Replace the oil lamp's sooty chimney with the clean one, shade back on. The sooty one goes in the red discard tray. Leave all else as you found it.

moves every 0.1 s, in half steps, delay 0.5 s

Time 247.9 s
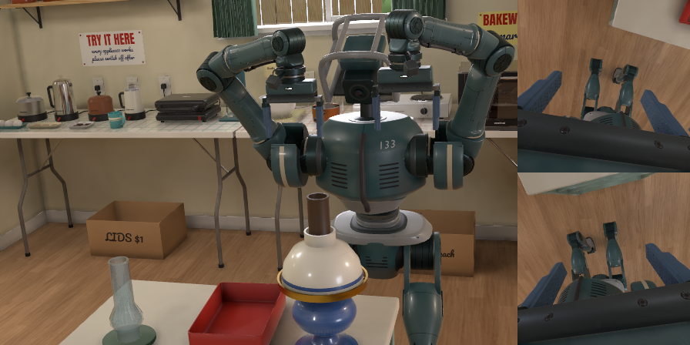C517 R516598656501600500404501527110e470565711 L575591622500600501404500528110e632560663

hold
B505498503
B517495512
B532490523
B545486532
B552484537
B550485536
B543488531
B529492521
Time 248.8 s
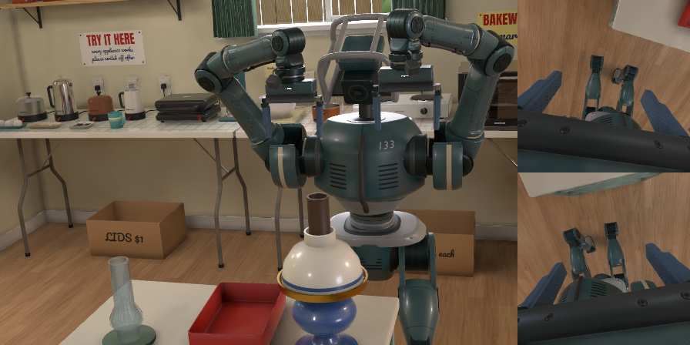C517 R515598649500600500403501524110e467565702 L575590617500600500403500525110e630560660

hold
hold
hold
hold
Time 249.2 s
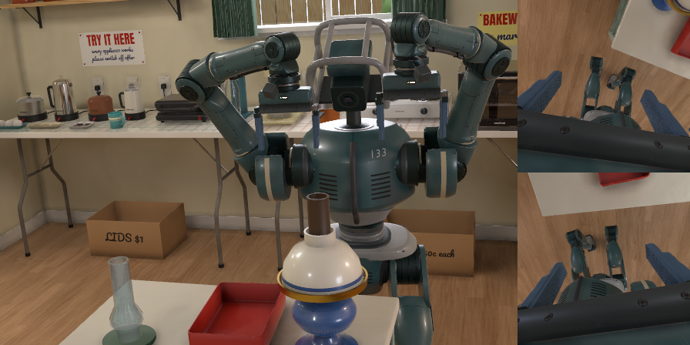C517 R511598625501600500401501514110e459565674 L574591599500600501401500515110e625560648

hold
hold
hold
hold
